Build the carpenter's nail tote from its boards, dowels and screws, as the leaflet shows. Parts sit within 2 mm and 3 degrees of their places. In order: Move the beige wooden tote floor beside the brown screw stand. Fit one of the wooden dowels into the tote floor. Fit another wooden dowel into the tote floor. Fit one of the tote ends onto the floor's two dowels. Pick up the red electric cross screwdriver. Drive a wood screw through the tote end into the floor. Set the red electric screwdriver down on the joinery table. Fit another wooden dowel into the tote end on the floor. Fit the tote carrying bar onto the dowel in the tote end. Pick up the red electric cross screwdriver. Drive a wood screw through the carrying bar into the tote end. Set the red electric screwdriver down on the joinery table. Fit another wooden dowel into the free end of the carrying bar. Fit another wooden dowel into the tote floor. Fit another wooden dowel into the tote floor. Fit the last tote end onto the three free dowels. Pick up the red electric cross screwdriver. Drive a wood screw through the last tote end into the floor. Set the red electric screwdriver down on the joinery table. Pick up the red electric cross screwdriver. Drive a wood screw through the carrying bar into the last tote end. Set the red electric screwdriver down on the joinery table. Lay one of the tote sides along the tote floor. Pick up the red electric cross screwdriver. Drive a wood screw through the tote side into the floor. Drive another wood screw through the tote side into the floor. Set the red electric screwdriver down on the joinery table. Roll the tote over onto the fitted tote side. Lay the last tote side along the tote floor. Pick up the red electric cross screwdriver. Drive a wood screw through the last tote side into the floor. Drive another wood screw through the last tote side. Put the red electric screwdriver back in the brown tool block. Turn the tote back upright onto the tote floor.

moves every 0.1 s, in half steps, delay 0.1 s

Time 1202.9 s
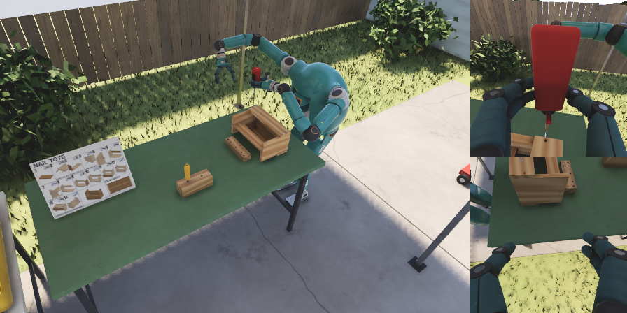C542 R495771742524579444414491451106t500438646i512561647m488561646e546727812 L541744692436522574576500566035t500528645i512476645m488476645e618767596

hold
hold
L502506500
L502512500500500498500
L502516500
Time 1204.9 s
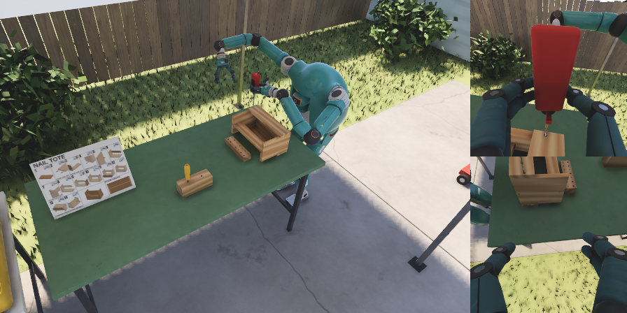C542 R495771742524579444414491451106t500438646i512561647m488561646e546727812 L541752693436523574576499565035t500528646i512476645m488476645e619772597

L500502500
L500506500
L500506500
L502504500
L502504500
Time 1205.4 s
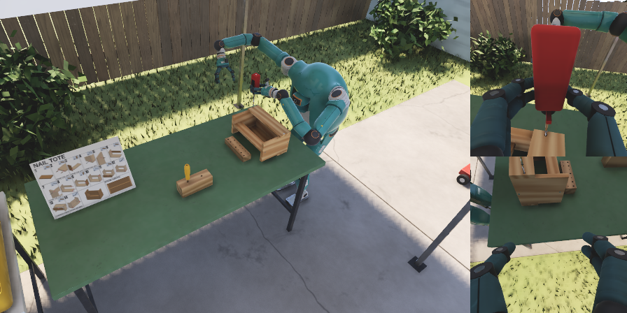C542 R495771742524579444414491451106t500438646i512561647m488561646e546727812 L541753693436522574576499565035t500528646i512476645m488476645e620773597

L500504500
hold
hold
hold
hold
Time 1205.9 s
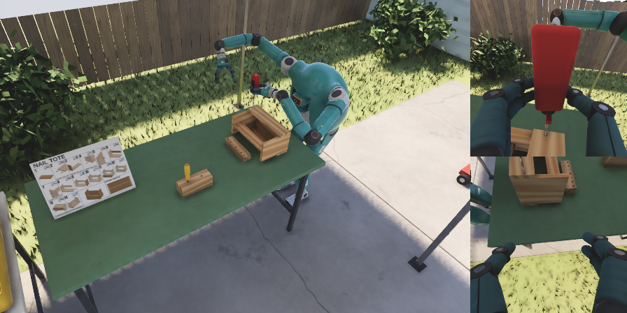C542 R495771742524579444414491451106t500438646i512561647m488561646e546727812 L541754693436522574576499565035t500528646i512476645m488476645e620773597

hold
L500498500
L500498500502500502500
hold
hold
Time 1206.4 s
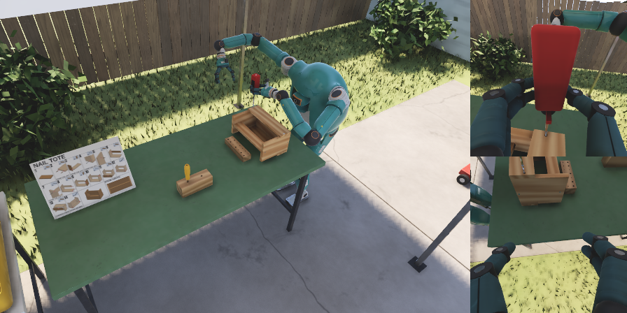C542 R495771742524579444414491451106t500438646i512561647m488561646e546727812 L541754693436521574576499565035t500528646i512476645m488476645e620774597

hold
L500500500
L500502500
L500504500
hold
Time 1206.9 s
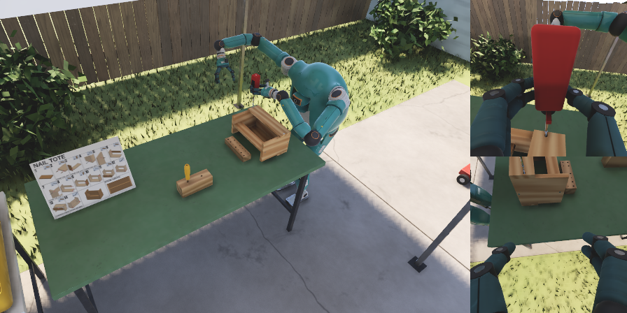C542 R495771742524579444414491451106t500438646i512561647m488561646e546727812 L541754693436521574576499565035t500528646i512476645m488476645e620774597

L500504500
L500506500
hold
L500508500
hold
hold
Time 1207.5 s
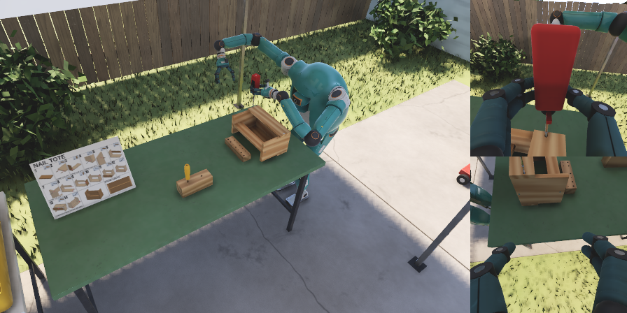C542 R495771742524579444414491451106t500438646i512561647m488561646e546727812 L542754693436520574576499565035t500528646i512476645m488476645e620775597

hold
L498508500498500498500
hold
hold
hold
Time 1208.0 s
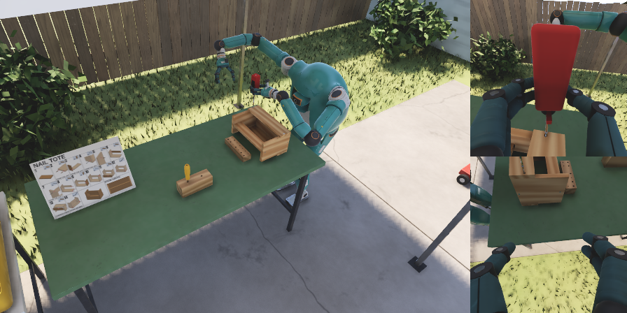C542 R495771742524579444414491451106t500438646i512561647m488561646e546727812 L541754693436521574576499566035t500528646i512476645m488476645e620775597

hold
hold
hold
hold
L500508500
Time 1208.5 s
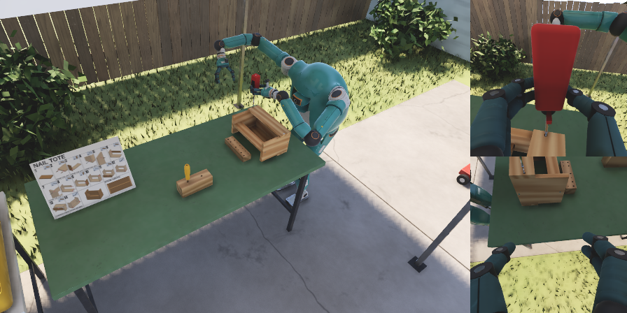C542 R495771742524579444414491451106t500438646i512561647m488561646e546727812 L541754693436521574576499566035t500528646i512476645m488476645e620775597

hold
hold
hold
hold
Lt500460480i500531486
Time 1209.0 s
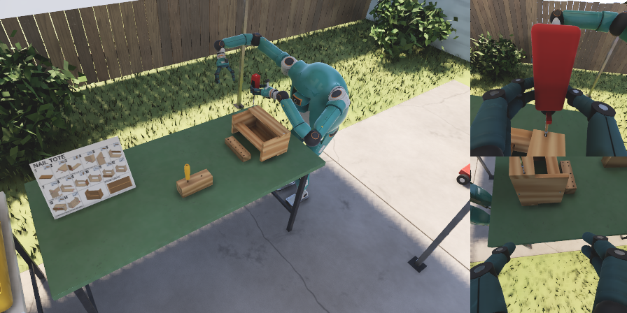C542 R495771742524579444414491451106t500438646i512561647m488561646e546727812 L542754693436521574576499566035t500528646i512476645m488476645e620775597

hold
hold
hold
hold
hold
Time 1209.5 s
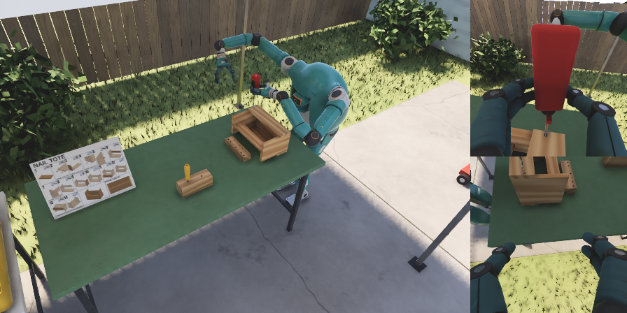C542 R495771742524579444414491451106t500438646i512561647m488561646e546727812 L542754693436521574575499566035t500528645i512476645m488476645e620775597

hold
hold
hold
hold
L498508500
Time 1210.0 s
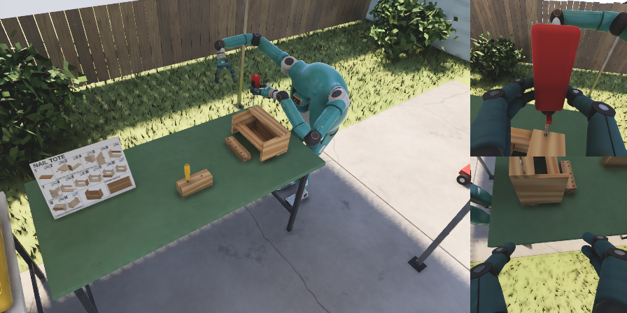C542 R495771742524579444414491451106t500438646i512561647m488561646e546727812 L542754693436521574575499566035t500528645i512476645m488476645e620775597

hold
hold
L500510498
hold
L498512500
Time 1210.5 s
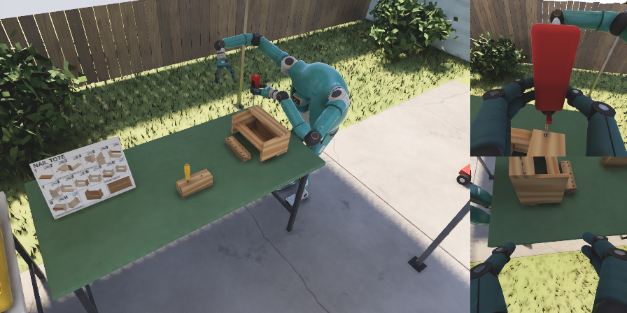C542 R495771742524579444414491451106t500438646i512561647m488561646e546727812 L542755693436521574576499566035t500528645i512476645m488476645e621775597

hold
L498512500
hold
L498514500
hold
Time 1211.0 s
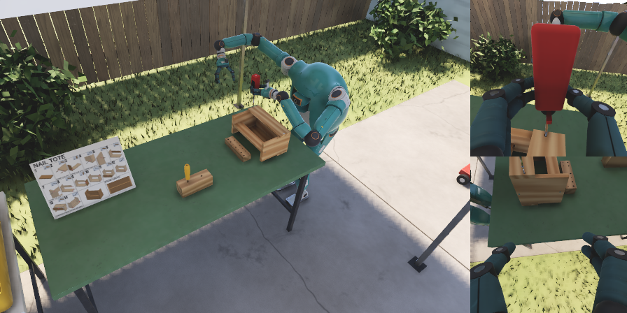C542 R495771742524579444414491451106t500438646i512561647m488561646e546727812 L542755693436521574575499566035t500528645i512476645m488476645e621775597

hold
L498514498
L498516498
hold
L498516500
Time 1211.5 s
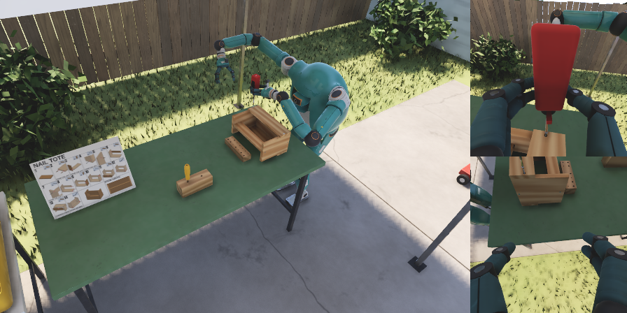C542 R496771742524579444414491451106t500438646i512561647m488561646e546727812 L542755693436520574575499566035t500528645i512476645m488476645e621776597

hold
hold
hold
hold
hold
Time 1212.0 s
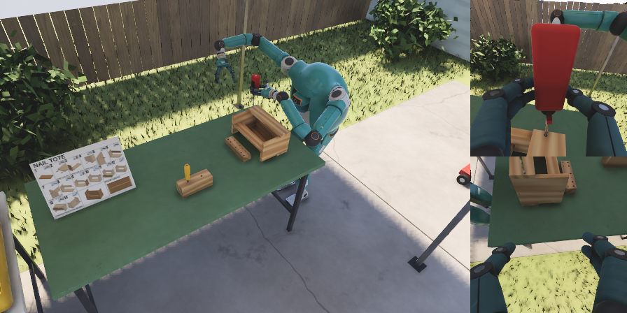C542 R496771742524579444414491451106t500438646i512561647m488561646e546727812 L542755693436520574575499566035t500528645i512476645m488476645e621776597

hold
hold
hold
hold
hold
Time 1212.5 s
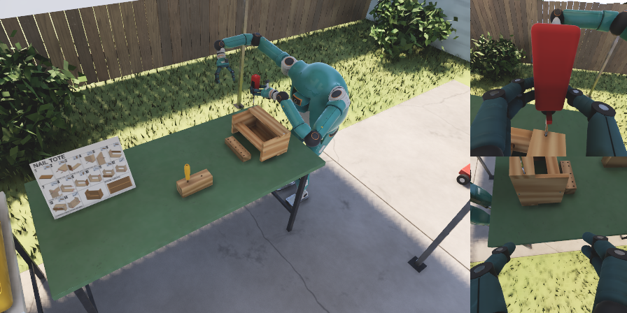C542 R495771742524579444414491451106t500438646i512561647m488561646e546727812 L542755693436521574575499566035t500528645i512476645m488476645e621776597

hold
hold
hold
L500514500
hold
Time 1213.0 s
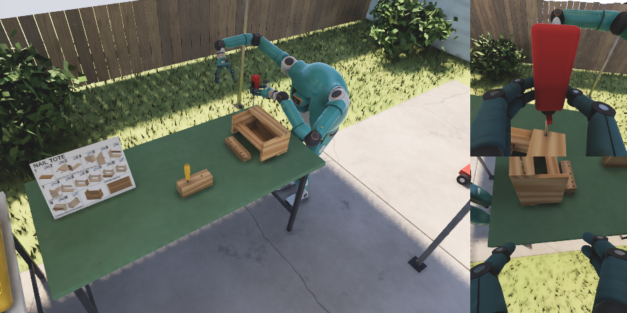C542 R495771742524579444414491451106t500438646i512561647m488561646e546727812 L542755693436521574575499566035t500528645i512476645m488476645e621776597

L498516500
L498518500
hold
L500518500497500495500
hold
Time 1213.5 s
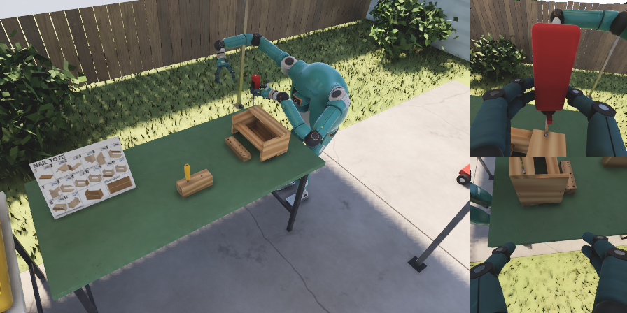C542 R496771742524579444414491451106t500438646i512561647m488561646e546727812 L542756693436521574575499566035t500528645i512476645m488476645e621776597

L498520500
hold
hold
hold
hold
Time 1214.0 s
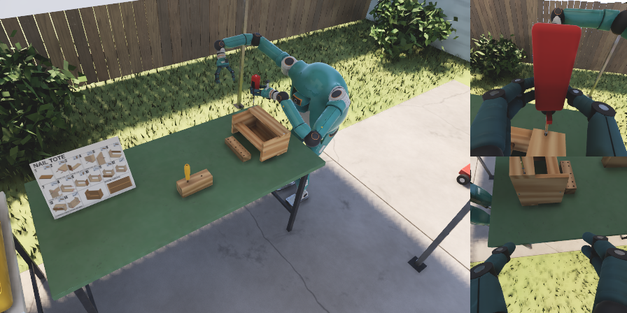C542 R496771742524579444414491451106t500438646i512561647m488561646e546727812 L542756693435521573575499566035t500528646i512476645m488476645e621776597

hold
hold
L498520500
hold
hold
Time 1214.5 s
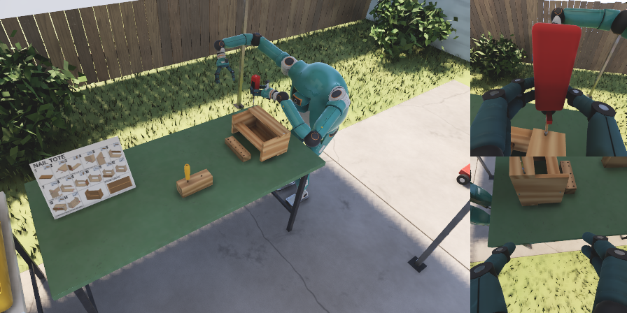C542 R496771742524579444414491451106t500438646i512561647m488561646e546727812 L542756693435521573575499566035t500528646i512476645m488476645e621776597

hold
Li500531487m500532486
L500520498
hold
hold
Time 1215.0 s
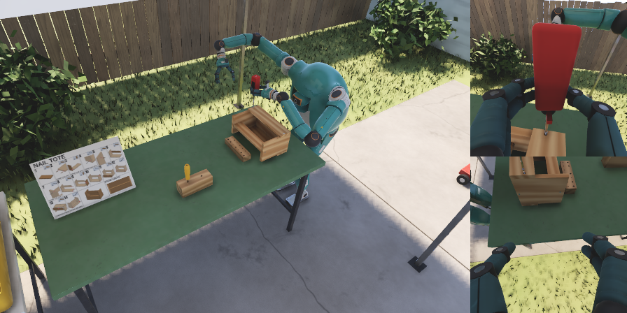C542 R496771742524579444414491451106t500438646i512561647m488561646e546727812 L542756693435521573575499566035t500528646i512476645m488476645e621777597

L498520500
hold
hold
L498520500
hold
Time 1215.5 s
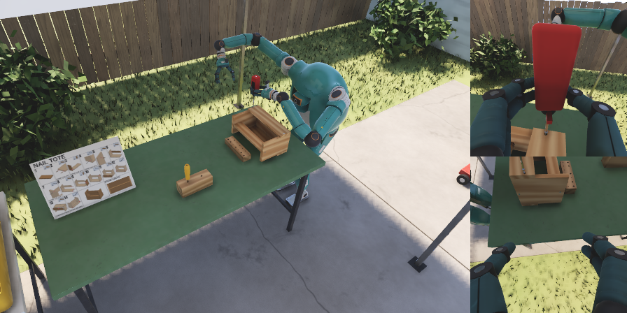C542 R496771742524579444414491451106t500438646i512561647m488561646e546727812 L542757693435521573575499566035t500528646i512476645m488476645e621777597

hold
hold
L498520500
hold
hold
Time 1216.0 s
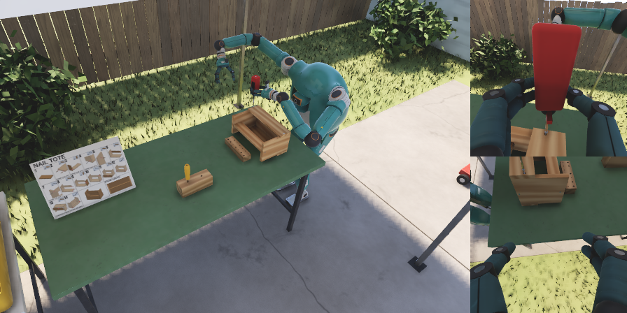C542 R496771742524579444414491451106t500438646i512561647m488561646e546727812 L542757693435521573575499566035t500528646i512476645m488476645e621777597

hold
L498520500
hold
hold
L500520498
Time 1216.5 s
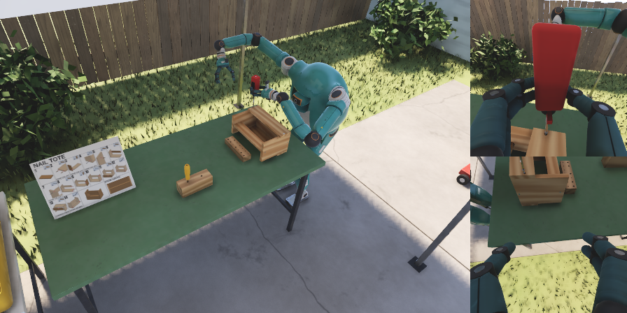C542 R496771742524579444414491451106t500438646i512561647m488561646e546727812 L542757693435521573575499566035t500528646i512476645m488476645e621777597

hold
L498520500
hold
hold
hold
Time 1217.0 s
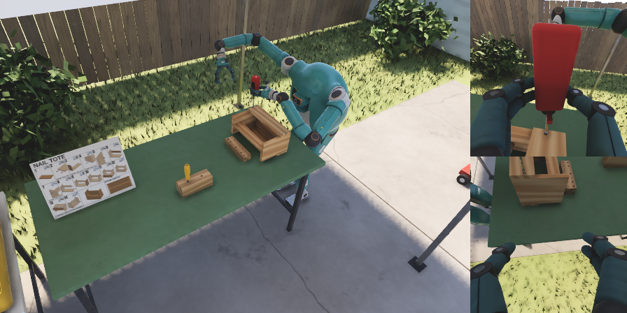C542 R496771742524579444414491451106t500438646i512561647m488561646e546727812 L542757693435521573575499566035t500528646i512476645m488476645e621777597

hold
hold
hold
hold
hold
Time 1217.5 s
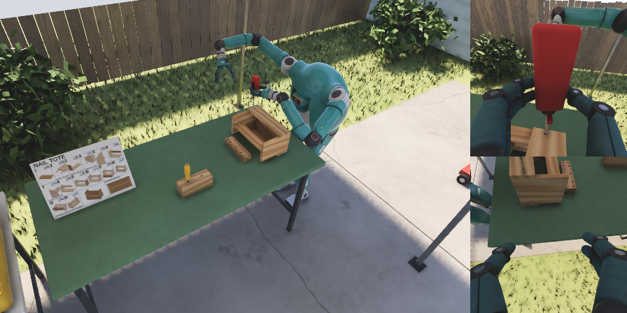C542 R496771742524579444414491451106t500438646i512561647m488561646e546727812 L542757693435521573575499566035t500528646i512476645m488476645e621777597

hold
hold
hold
hold
Le503496494
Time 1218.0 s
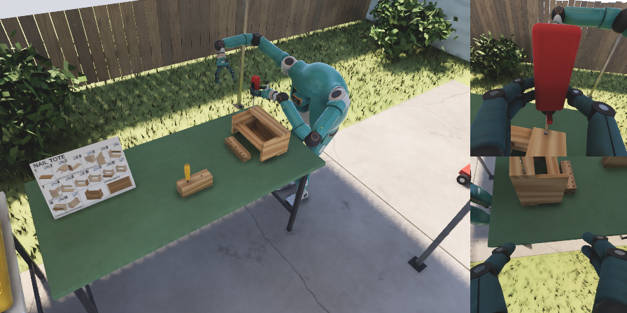C542 R496771742524579444414491451106t500438646i512561647m488561646e546727812 L542757693435521573575499566035t500528646i512476645m488476645e621777597

hold
L500518500
L500520500
hold
hold
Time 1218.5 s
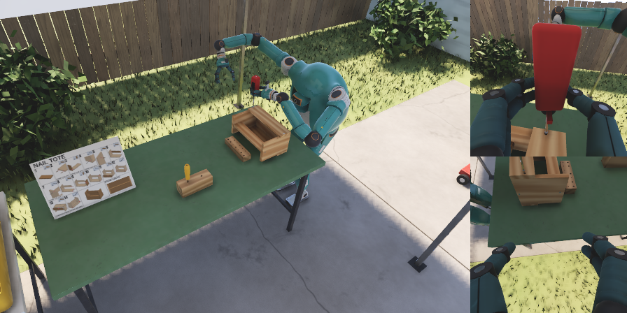C542 R496771742524579444414491451106t500438646i512561647m488561646e546727812 L542757693435521573575499566035t500528646i512476645m488476645e621777597

hold
hold
L498522500t500459479m500531487
hold
hold
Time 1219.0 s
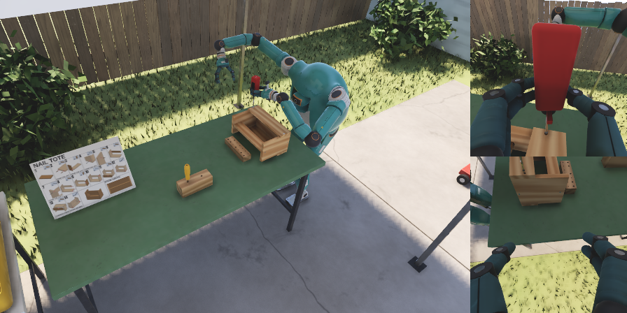C542 R496771742524579444414491451106t500438646i512561647m488561646e546727812 L542757693435521573575499566035t500528646i512476645m488476645e621777597

Lt500458477i500530488m500530488
hold
hold
L500522500
hold
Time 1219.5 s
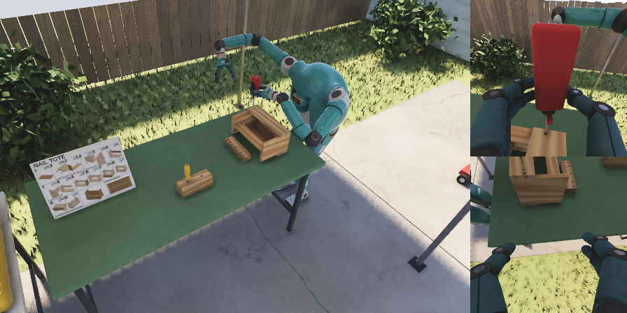C542 R496771742524579444414491451106t500438646i512561647m488561646e546727812 L542758693435521573575499566035t500528645i512476645m488476645e621777597

hold
L498522500
hold
hold
hold
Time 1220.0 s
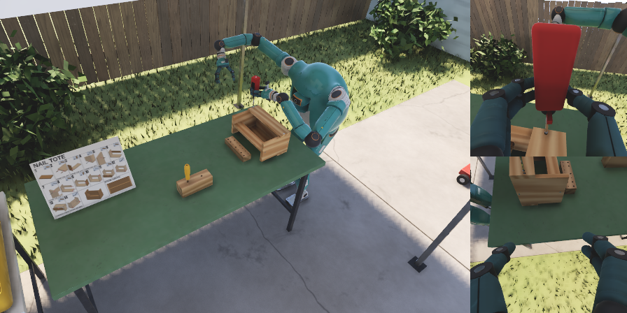C542 R496771742524579444414491451106t500438646i512561647m488561646e546727812 L542758693435521573575499567035t500528645i512476645m488476645e621777597

L498524500
hold
hold
hold
hold
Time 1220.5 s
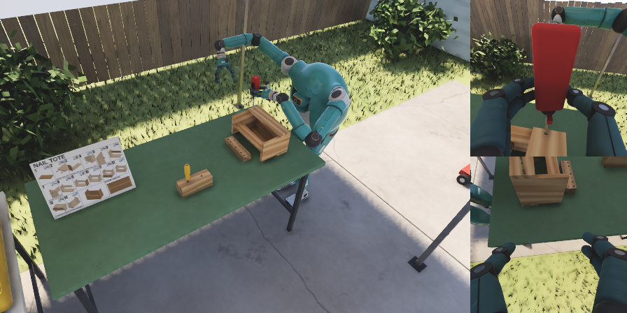C542 R496771742524579444414491451106t500438646i512561647m488561646e546727812 L542758693435520573575499567035t500528645i512476645m488476645e622777597

hold
L500524500
hold
hold
L498524500
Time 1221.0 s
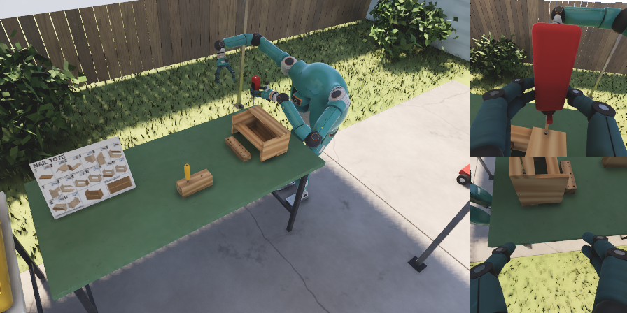C542 R496771742524579444414491451106t500438646i512561647m488561646e546727812 L542758693435520573575499567035t500528645i512476645m488476645e622777597

hold
hold
L498524500
hold
hold
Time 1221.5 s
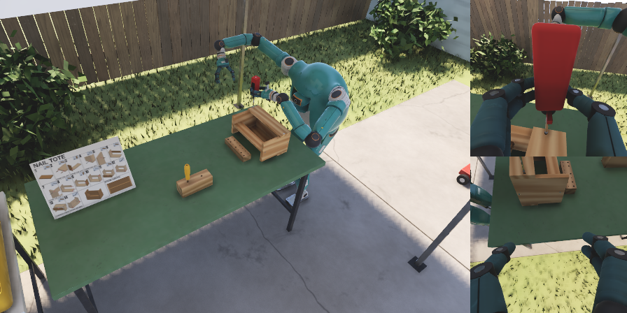C542 R496771742524579444414491451106t500438646i512561647m488561646e546727812 L542758693435520573575499567035t500528645i512476645m488476645e622777597

hold
L498524500
hold
hold
hold
